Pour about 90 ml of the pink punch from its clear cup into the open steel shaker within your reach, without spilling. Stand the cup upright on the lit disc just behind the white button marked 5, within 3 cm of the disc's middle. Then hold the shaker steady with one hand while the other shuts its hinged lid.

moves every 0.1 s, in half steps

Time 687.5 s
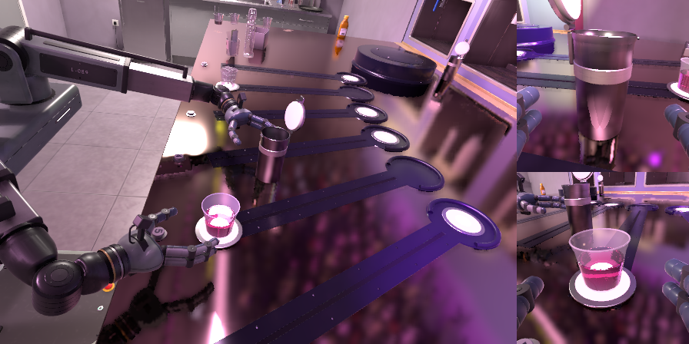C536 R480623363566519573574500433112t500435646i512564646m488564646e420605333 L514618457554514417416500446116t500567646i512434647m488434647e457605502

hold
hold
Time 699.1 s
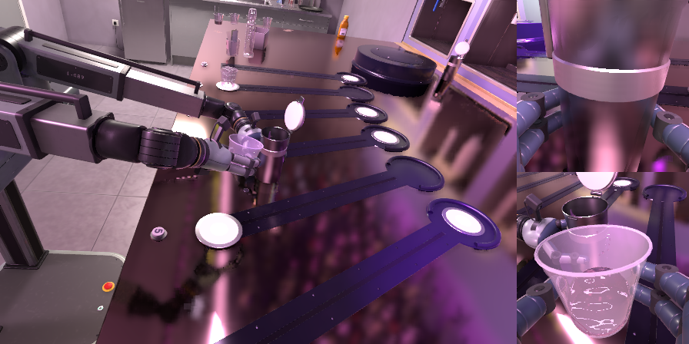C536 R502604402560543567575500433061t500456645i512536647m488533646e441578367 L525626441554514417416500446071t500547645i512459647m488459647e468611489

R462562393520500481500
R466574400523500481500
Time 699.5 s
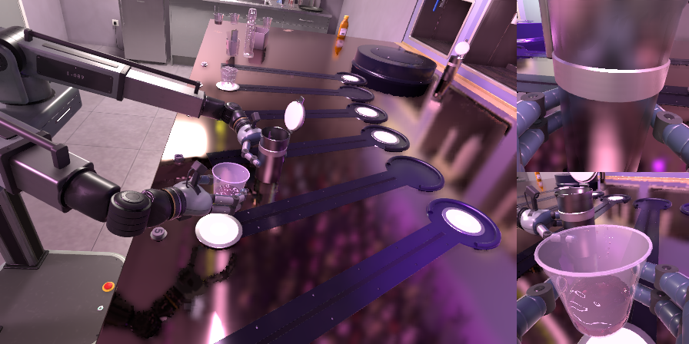C536 R497616385564527572574500433061t500456645i512536647m488533646e435595351 L525626441554514417416500446071t500547645i512459647m488459647e468611489

R480588444513500488500
R488570467507500493500
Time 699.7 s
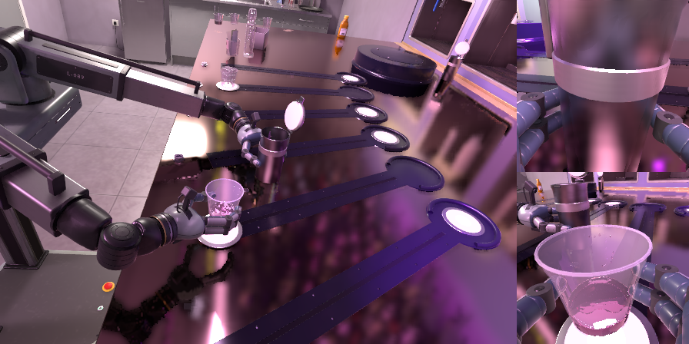C536 R495623380566521572574500433061t500456645i512536647m488533646e433604346 L525626441554514417416500446071t500547645i512459647m488459647e468611489

R493550484
R497528494
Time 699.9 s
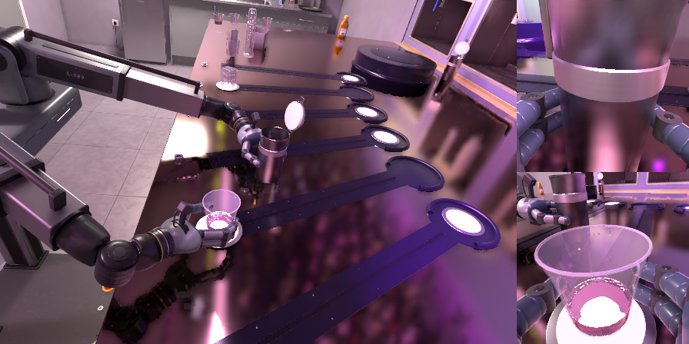C536 R494628378566519573574500433061t500456645i512536647m488533646e433609345 L525626441554514417416500446071t500547645i512459647m488459647e468611489

R499514499
R500506500
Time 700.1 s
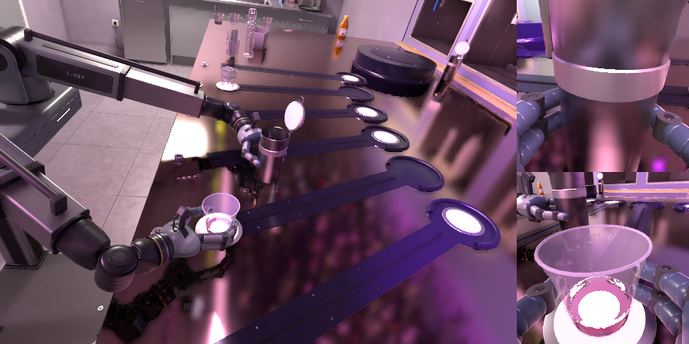C536 R494630378566519573574500433061t500456645i512536647m488533646e433611344 L525626441554514417416500446071t500547645i512459647m488459647e468611489

hold
hold
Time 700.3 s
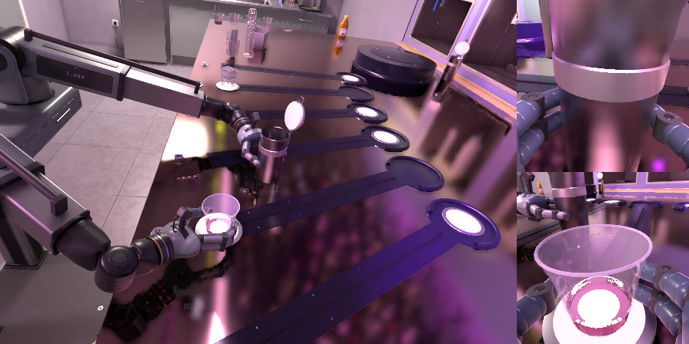C536 R494630378566519573574500433061t500456645i512536647m488533646e433611344 L525626441554514417416500446071t500547645i512459647m488459647e468611489

Rt500509499i500492499m500494499
Rt500503500i500497500m500498500
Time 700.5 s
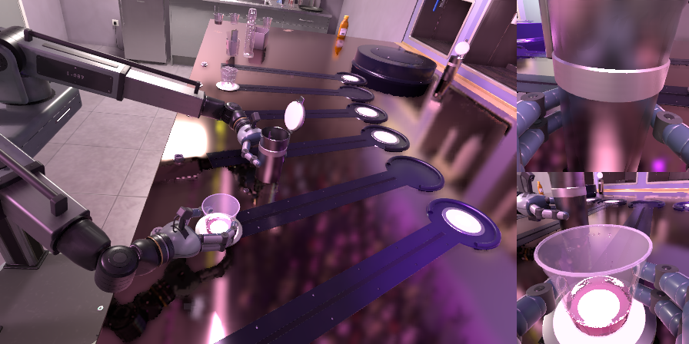C536 R494630378566519573574500433061t500456645i512536647m488533646e433611344 L525626441554514417416500446071t500547645i512459647m488459647e468611489

Rt500499500i500501500m500501500
Rt500497500i500503500m500503500
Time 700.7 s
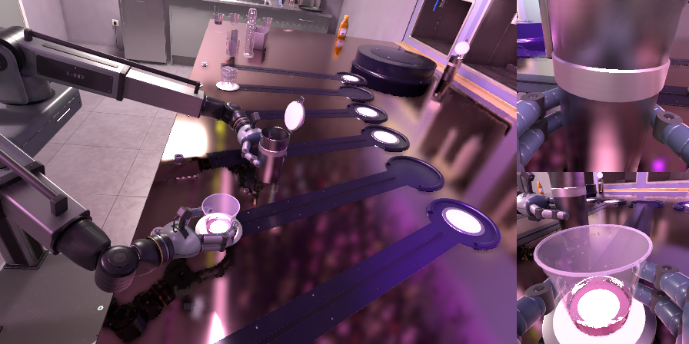C536 R494630378566519573574500433062t500456645i512536647m488533646e433611344 L525626441554514417416500446071t500547645i512459647m488459647e468611489

Rt500495500i500505500m500505500
Rt500491500i500513500m500516500
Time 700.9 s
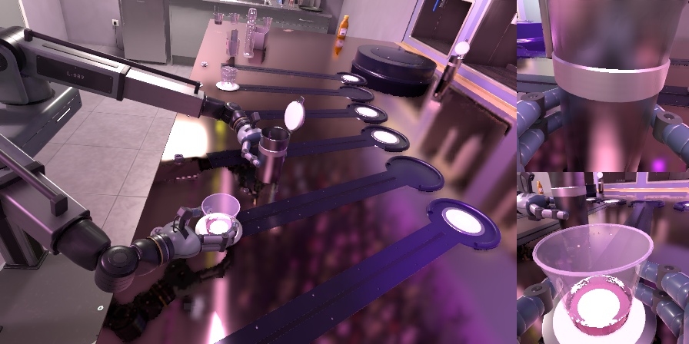C536 R494630378566519573574500433067t500453645i512538647m488536646e433611344 L525626441554514417416500446071t500547645i512459647m488459647e468611489

Rt500494500i500510500m500513500
Rt500499500m500509500
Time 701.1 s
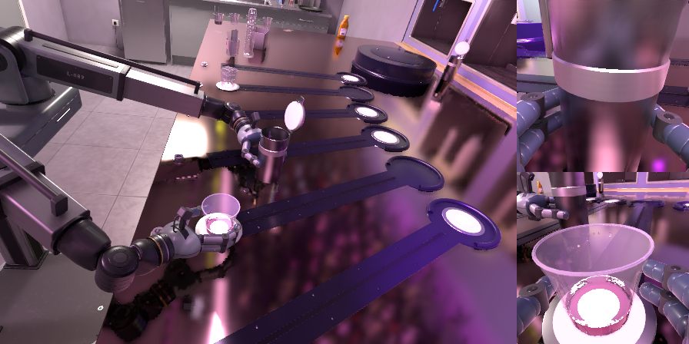C536 R494630378566519573574500433081t500448645i512546647m488545647e433611344 L525626441554514417416500446071t500547645i512459647m488459647e468611489

Rt500503500
hold
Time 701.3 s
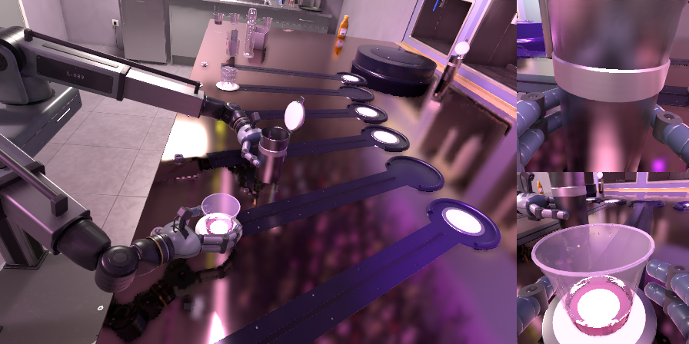C536 R494630378566519573574500433082t500449645i512548647m488548647e433611344 L525626441554514417416500446071t500547645i512459647m488459647e468611489

hold
Rt500501500
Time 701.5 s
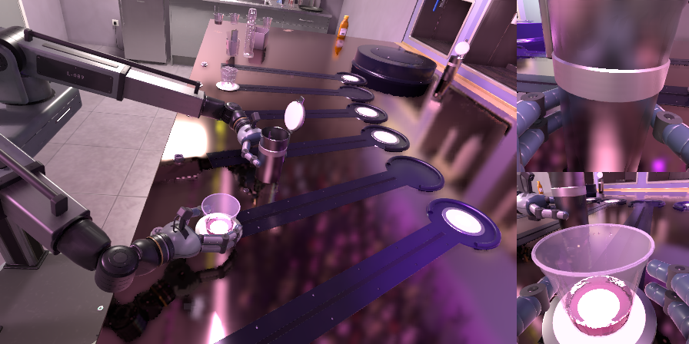C536 R494630378566519573574500433081t500450645i512548647m488548647e433611344 L525626441554514417416500446071t500547645i512459647m488459647e468611489

Rm500501500
R496494498
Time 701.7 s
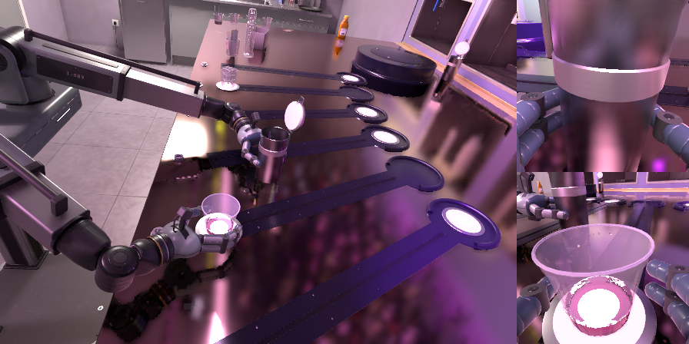C536 R494630378566519573574500433080t500450645i512548647m488548647e433611344 L525626441554514417416500446071t500547645i512459647m488459647e468611489

R493486496t500498500i500503500m500503500
R490472496
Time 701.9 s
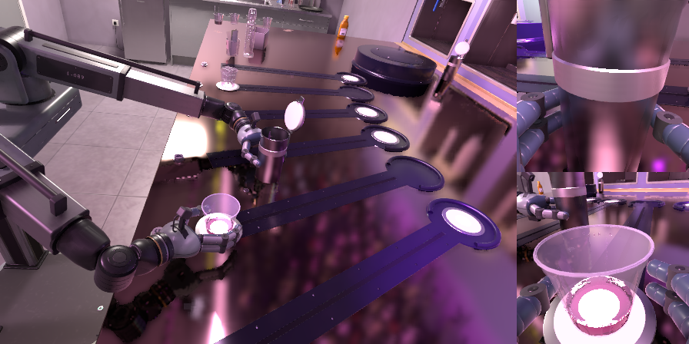C536 R494630377566519573574500433081t500450645i512549647m488549647e432611344 L525626441554514417416500446071t500547645i512459647m488459647e468611489

R492456500t500495500i500505500m500505500
R505438517
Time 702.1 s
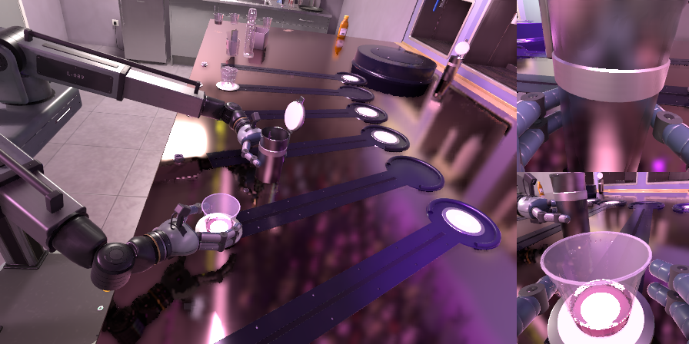C536 R493627377566519573574500433085t500448645i512551647m488551647e432608344 L525626441554514417416500446071t500547645i512459647m488459647e468611489

R525422537499498501500t500495500i500505500m500505500
R547414558494494503500i500503500
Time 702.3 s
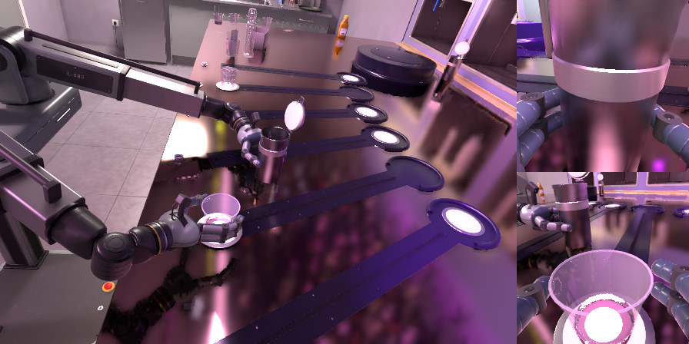C536 R494623378566519573574500433089t500446645i512553647m488553647e432603346 L525626441554514417416500446071t500547645i512459647m488459647e468611489

R561410569491492505500
R572408575490490507500
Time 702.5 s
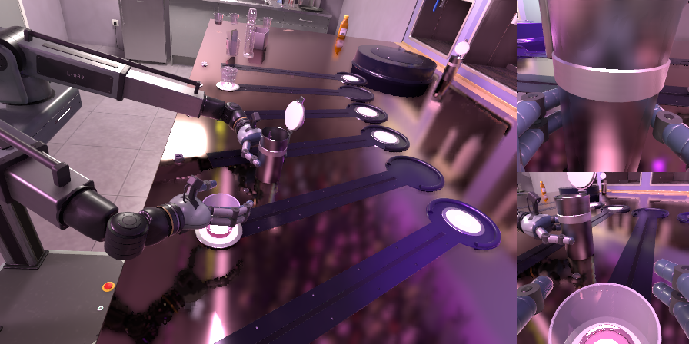C536 R499614385564522574576500435094t500444646i512555647m488555647e437596349 L525626441554514417416500446071t500547645i512459647m488459647e468611489

R577410578490490507500
R579410580491490505500
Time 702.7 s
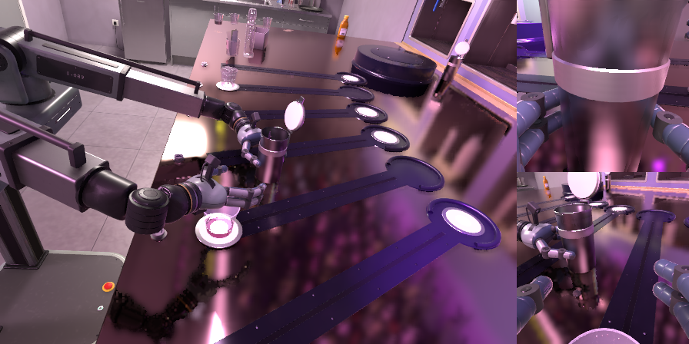C536 R505607391561526575578499437094t500444646i512555647m488555647e444589354 L525626441554514417416500446071t500547645i512459647m488459647e468611489

R580412581491492505500
R576412582491492505500
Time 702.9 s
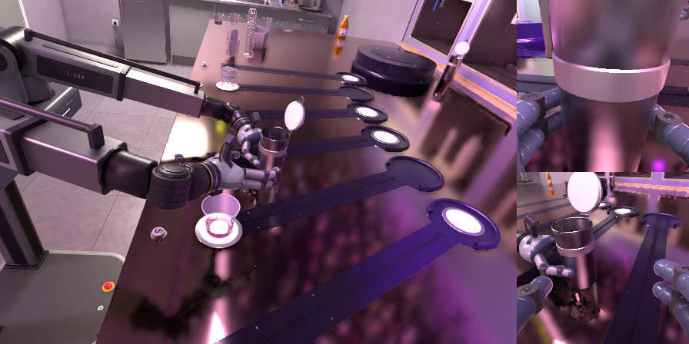C536 R512600397558529576579499439094t500444646i512555647m488555647e452582358 L525626441554514417416500446071t500547645i512459647m488459647e468611489

R574414587490490507500
R568416592490490507500
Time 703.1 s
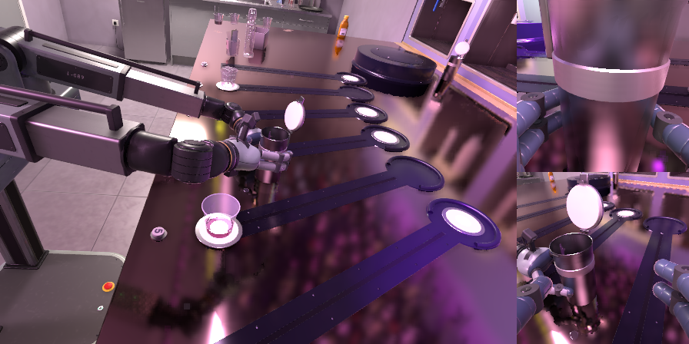C536 R518593404556532577581499441094t500444646i512555647m488555647e459574363 L525626441554514417416500446071t500547645i512459647m488459647e468611489

R564418596490490507500
R555426605490488507500
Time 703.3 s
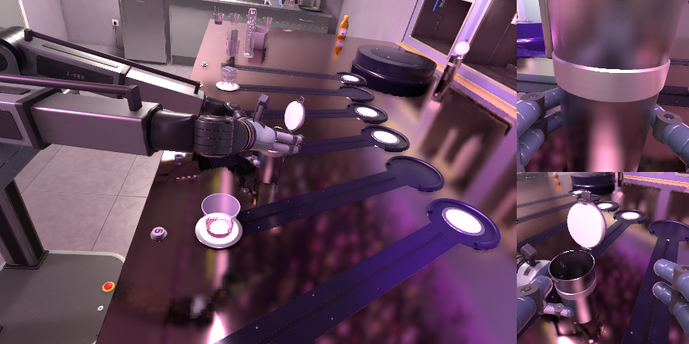C536 R523586412553536577583499444094t500444646i512555647m488555647e467567369 L525626441554514417416500446071t500547645i512459647m488459647e468611489

R548434614488488508500
R541452624486486508500
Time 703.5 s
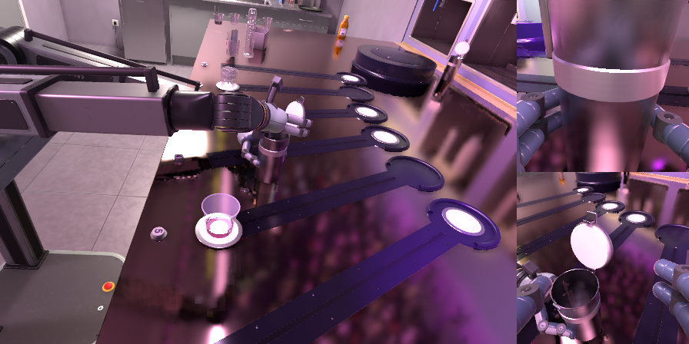C536 R527581421549539578585499447094t500444646i512555647m488555647e473561376 L525626441554514417416500446071t500547645i512459647m488459647e468611489

R535468630486486508500
R531490628486486508500
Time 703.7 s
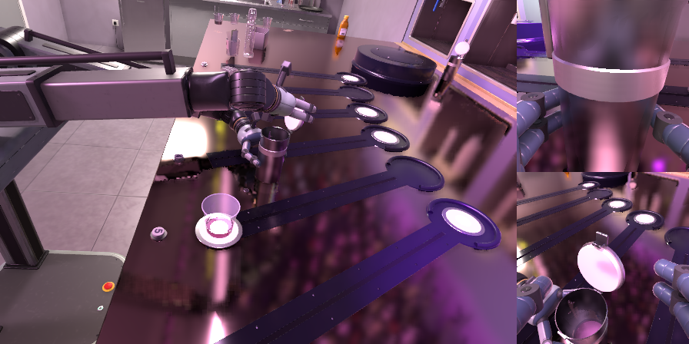C536 R530578429546543578586499450094t500444646i512555647m488555647e479556385 L525626441554514417416500446071t500547645i512459647m488459647e468611489

R530504624488488508500
R527518612491492505500
